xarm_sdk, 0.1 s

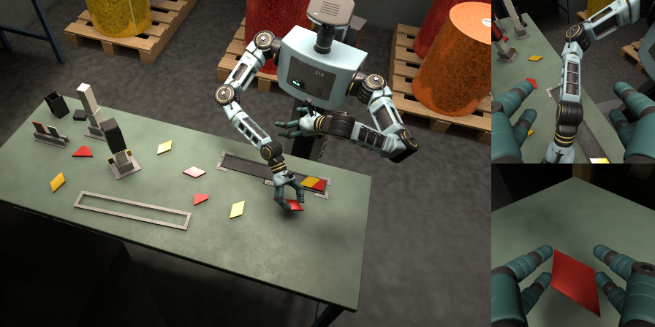R 510 175 73, 41 74 -54, 88 -48 0, 44, tips 19 -30 131, 19 30 131, -19 34 131, -19 -34 131. L 422 64 391, -22 -79 -57, -96 27 0, 89, tips 19 53 131, 19 -53 131, -19 -53 131, -19 53 131. Base. Camera 1254 347 1297, -53 -28 -80, -53 85 5
right.set_servo_cartesian([509.6, 175.0, 72.8, 180.0, -57.6, 61.1])
right.set_gripper_position(335)
right.move_thumb(18.6, -30.0, 131.0)
right.move_index(18.6, 30.2, 131.0)
right.move_middle(-18.6, 33.8, 131.4)
right.move_ring(-18.6, -33.8, 131.4)
left.set_servo_cartesian([422.3, 64.3, 390.5, -179.5, -55.1, -106.2])
left.set_gripper_position(679)
left.move_thumb(18.6, 52.8, 131.0)
left.move_index(18.6, -52.6, 130.9)
left.move_middle(-18.6, -52.9, 130.9)
left.move_ring(-18.6, 52.7, 131.2)
base.move(0.0, 0.0, 0.0)

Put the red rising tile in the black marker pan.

right.set_servo_cartesian([469.5, 163.2, 82.1, 180.2, -57.6, 72.6])
right.set_gripper_position(340)
right.move_thumb(18.6, -30.5, 131.3)
right.move_index(18.6, 30.9, 131.5)
right.move_middle(-18.6, 26.3, 130.4)
right.move_ring(-18.6, -26.3, 130.4)
left.set_servo_cartesian([422.2, 64.2, 390.5, -179.6, -55.0, -106.1])
left.move_thumb(18.6, 52.7, 130.8)
left.move_index(18.6, -52.9, 130.9)
left.move_middle(-18.6, -52.4, 131.2)
left.move_ring(-18.6, 52.2, 131.2)
base.move(0.0, -0.1, 0.0)
